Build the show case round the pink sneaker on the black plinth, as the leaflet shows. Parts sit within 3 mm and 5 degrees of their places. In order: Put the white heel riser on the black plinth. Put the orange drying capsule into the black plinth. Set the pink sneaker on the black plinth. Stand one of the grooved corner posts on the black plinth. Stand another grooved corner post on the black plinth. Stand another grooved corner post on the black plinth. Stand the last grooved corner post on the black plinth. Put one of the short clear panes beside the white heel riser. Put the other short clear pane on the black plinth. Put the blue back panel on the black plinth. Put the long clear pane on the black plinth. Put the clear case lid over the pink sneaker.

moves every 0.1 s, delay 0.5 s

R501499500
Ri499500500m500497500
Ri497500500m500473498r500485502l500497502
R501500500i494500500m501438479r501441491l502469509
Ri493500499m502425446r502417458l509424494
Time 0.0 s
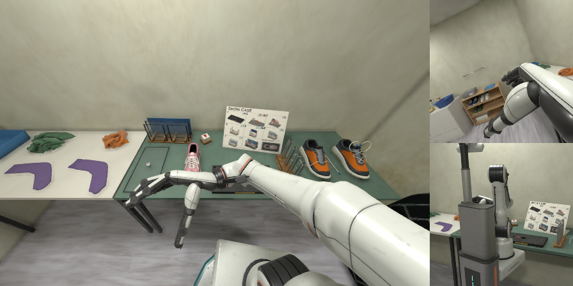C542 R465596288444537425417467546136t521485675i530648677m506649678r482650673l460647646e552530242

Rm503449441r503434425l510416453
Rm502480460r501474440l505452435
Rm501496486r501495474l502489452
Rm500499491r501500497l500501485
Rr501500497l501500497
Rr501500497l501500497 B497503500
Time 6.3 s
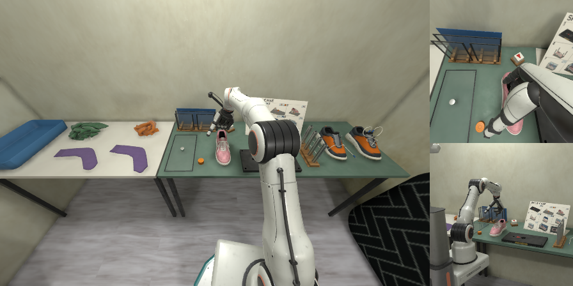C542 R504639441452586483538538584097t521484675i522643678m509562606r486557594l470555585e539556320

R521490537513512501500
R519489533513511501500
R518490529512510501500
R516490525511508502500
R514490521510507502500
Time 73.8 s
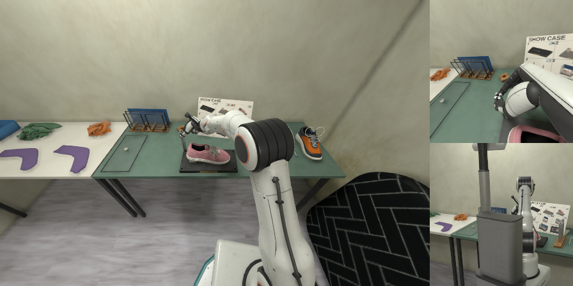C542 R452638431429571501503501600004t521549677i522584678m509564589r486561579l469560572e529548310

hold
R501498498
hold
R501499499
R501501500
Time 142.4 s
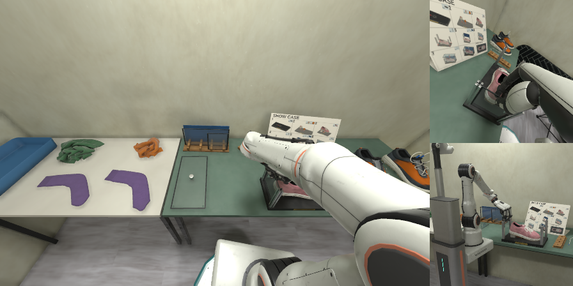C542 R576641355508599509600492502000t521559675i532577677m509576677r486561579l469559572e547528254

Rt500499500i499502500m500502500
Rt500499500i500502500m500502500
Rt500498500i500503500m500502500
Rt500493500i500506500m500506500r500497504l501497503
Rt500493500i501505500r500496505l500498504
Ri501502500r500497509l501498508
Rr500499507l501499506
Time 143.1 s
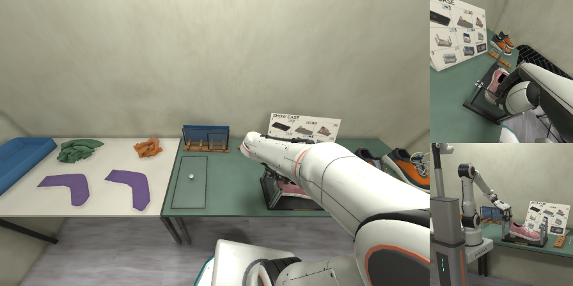C542 R577641355508599509600492502001t521556676i532579678m508579678r486561579l469559572e547528254

Rr500500506l501500503
Ri500501500r500500503l500500502
Ri500501501r500500503l500500502
Rl500500502
Rr500500502l501500502
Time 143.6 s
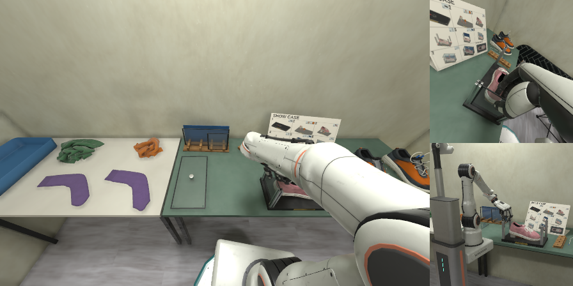C542 R577641354508599509600492502015t521549676i533585677m508585678r486557588l469556579e547528254

R500497500
R500492500l501499501
R499484501500499500500
R498477504500497500500
R491476512501494500500
R482479523502490500500
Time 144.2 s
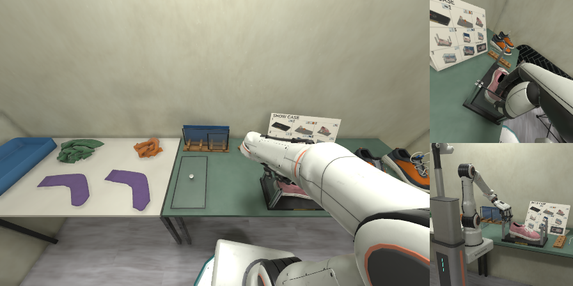C542 R577641354508599509600492502015t521548676i533585678m508585678r486557594l470556584e547528254

R475485531503486500500
R471489536503483501500
R471492536503482502500
R472493535504481502500
R473494534504481502500
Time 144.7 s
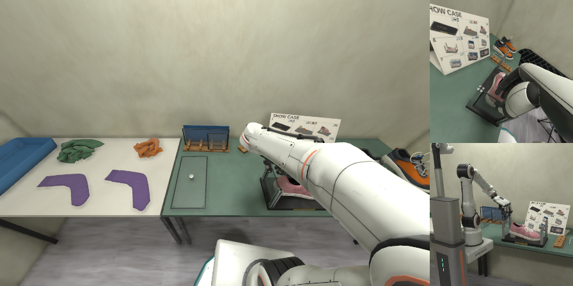C542 R573631359507599510599492508015t521548676i533585678m508585678r486557594l470555584e548528250

R474495533504481503500
R475496533504481503500
R476497532505481503500
R476496532505481504500
R476497531504481504500
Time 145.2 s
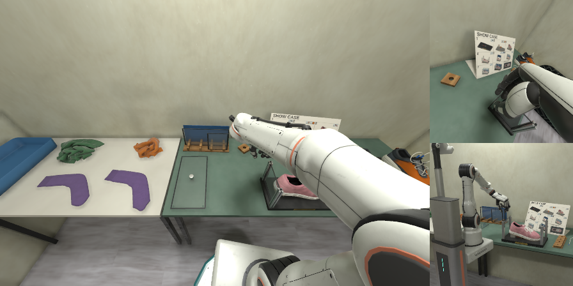C542 R558626378502599516592492539015t521548676i533585678m508585678r486557594l470555584e548528255

R477497531504482503500
R476498532504482503500
R476498533503482504500
R477498534503481504500
R477498534504482504500
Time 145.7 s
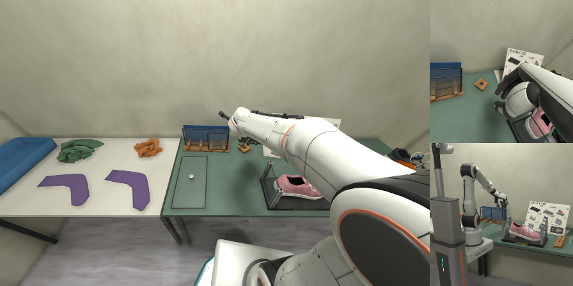C542 R543624396491598519573493568015t521548676i533585678m508585678r486557594l470555584e546528261

R477499534504483504500
R477500535503484504500
R476502537502484504500
R475506537502484504500
R477511533502486504500
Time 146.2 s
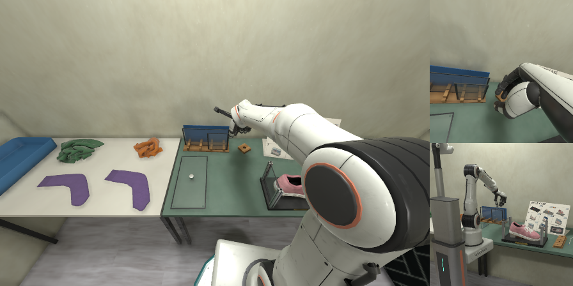C542 R529624414479596517544494589015t521548676i533585678m508585678r486557594l470555584e545530274

R483515525502490503500
R490518514502494503500
R497518505
R501514501
R501508499501500501500
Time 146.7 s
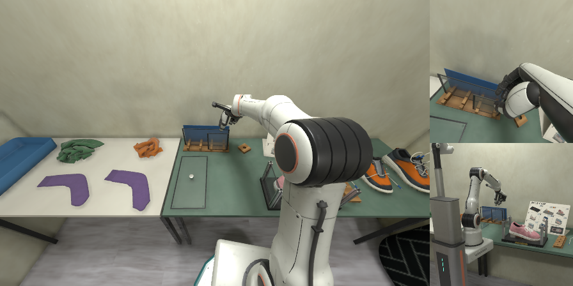C542 R514626433470595510515495599015t521548676i533585678m508585678r486557594l470555584e543536293

R501503499
R501501499
hold
hold
hold
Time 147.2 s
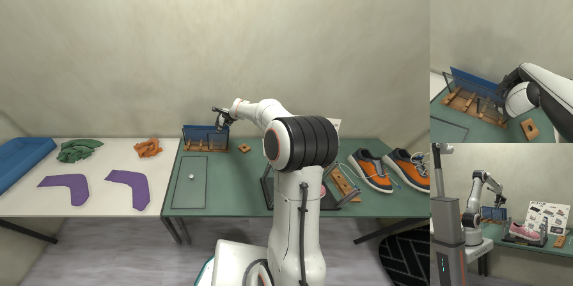C542 R509635439467594508506494600015t521548676i533585678m508585678r486557594l470555584e543542304

hold
R501498498
hold
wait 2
R501502498
R501506496
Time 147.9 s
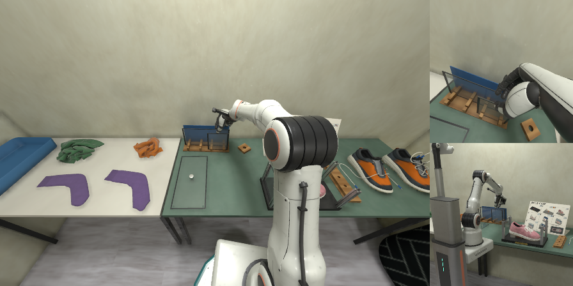C542 R509636439466594508506494600015t521548676i533585678m508585678r486557594l470555584e543542304

R502511495
R502514496
R502515497
R501513498
R501509499500500499500
R501506499
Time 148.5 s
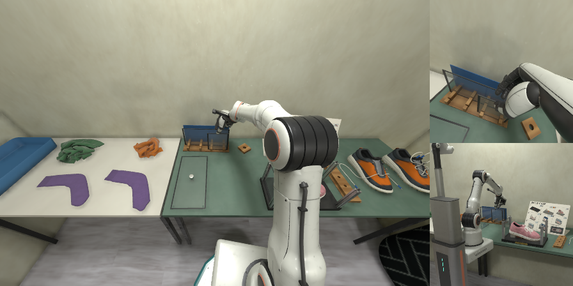C542 R509638438466594508506494600015t521548676i533585678m508585678r486557594l470555584e543542304

R501502499500500500500
hold
hold
R500499499t500501501i500496500m501498500
Rt500503501i500494500m501495500
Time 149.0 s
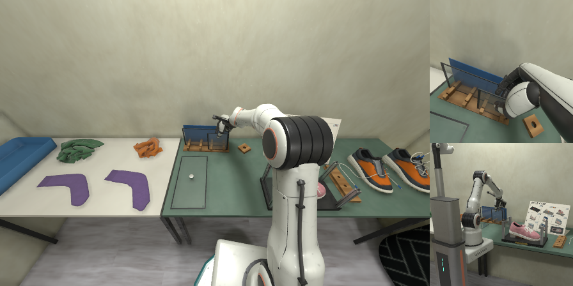C542 R510645438467594508506494600015t521548676i533585678m508585678r486557594l470555584e543543306

Rt500504500i500493499m500495500
Rt500506500i500493500m500495500
Rt500505500i500494500m500495500
Rt500505500i500500499m500495500
Rt500505500m500500499
Rt501513495i498491497m499494496r500500498l500500499
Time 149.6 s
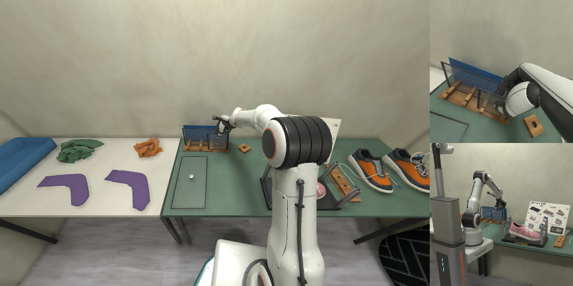C542 R510645438467594508506494600011t521549677i534582679m509582678r486557594l470555584e543544306

Rt503526489i496483495m499487493r500500496l500500497
Rt504535483i495477492m498481490r500500496l501501496
Ri495479491r500500496l501501496
R501498498t505536483m498483491r500500496l501501496
R501495498r500500496l501501497
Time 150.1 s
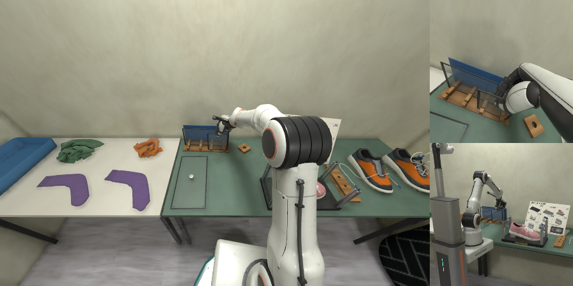C542 R510645438467594508506494600001t521556677i534578678m509578679r486557594l470555584e543544306

R501490498r500501496l500501497
R501482499r499501496l500501497
R501478499
R501478499m501484492r499501496l500501497
R501481499
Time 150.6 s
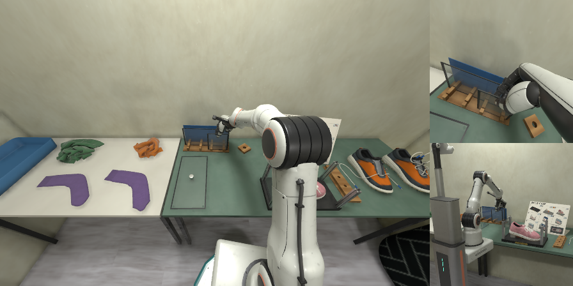C542 R510645438466594508506494600000t521557676i533575678m507575677r486557588l470556579e543544306

R501486499
R500491499t505536483r500502499l500501499
R500495499
hold
Ri496481492r500502499
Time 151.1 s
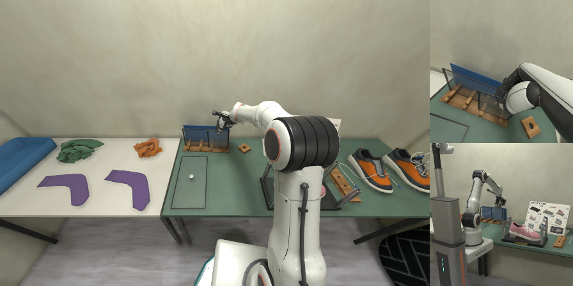C542 R510637437467594508506494600000t520557676i533574678m507575677r486558582l470558574e543542303

hold
R502498499
R503493498
R507486496500502501500
R517479489500505500500
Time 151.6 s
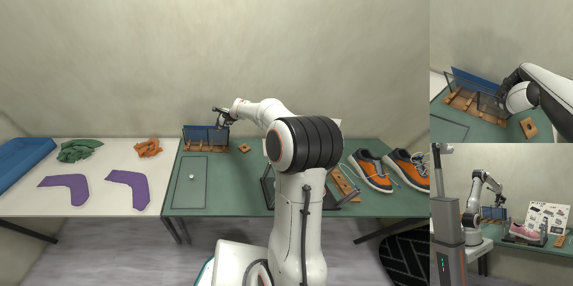C542 R510633437467594508506494600000t520557676i533574678m508576677r486560580l469560572e543541302

R528477482500507500500
R538477477500509500500
R544480475499510500500
R546482473499511500500
R545484473499512500500
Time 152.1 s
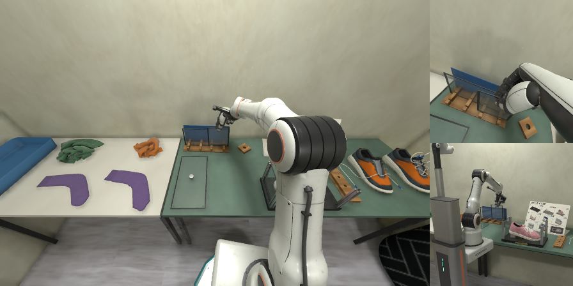C542 R511631437466594508508494600000t520557676i533574678m508576677r486561579l469560572e543540300

R546485472499513500500
R547486472499514499500
R546487472499514499500
R546488473499514499500
R546488473499514499500
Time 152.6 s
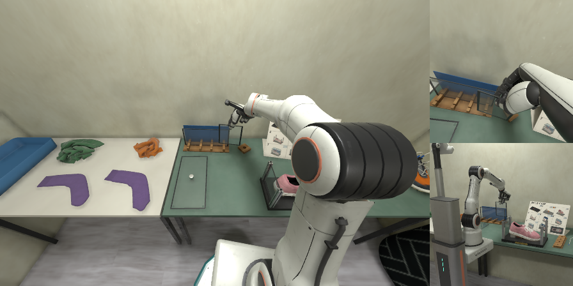C542 R531620426468593515525493597000t520557676i533574678m508576677r486561579l469560572e547533284

R547488472498515499500
R547488472498515499500
R547489473499516499500
R546489473499516499500
R546489472499516500500
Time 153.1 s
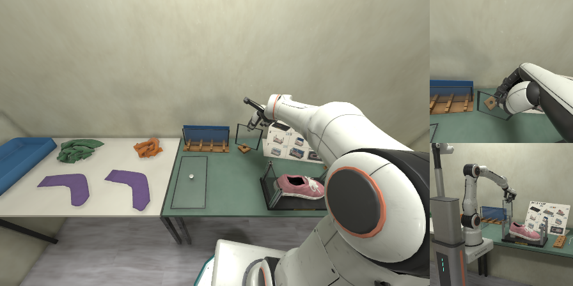C542 R556612412472593523550493587000t520557676i533574678m508576677r486561579l469560572e549529267

R547489472499516500500
R546489473498516499500
R546488473498516499500
R546489474499515499500
R546489474499515499500
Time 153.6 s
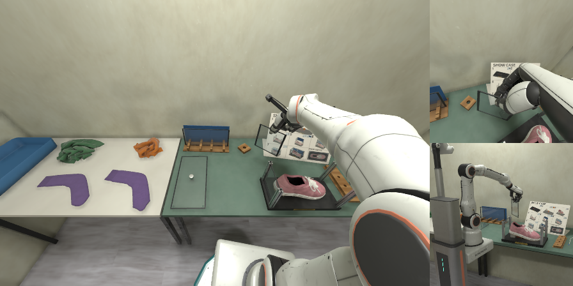C542 R581606398479593530572494569000t520557676i533574678m508576677r486561579l469560572e547528255

R547489473499516499500
R547489473499515499500
R547490474499515499500
R548491474499514499500
R547492474499513499500
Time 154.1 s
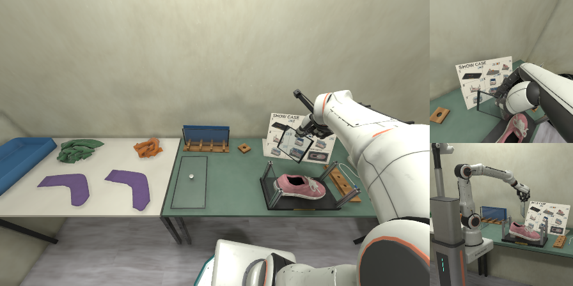C542 R607600384488593534589495545000t520557676i533574678m508576677r486561579l469560572e544529250

R547493473499513499500
R546495474499513499500
R543498475499511499500
R539502478500509499500
R528509484500507499500
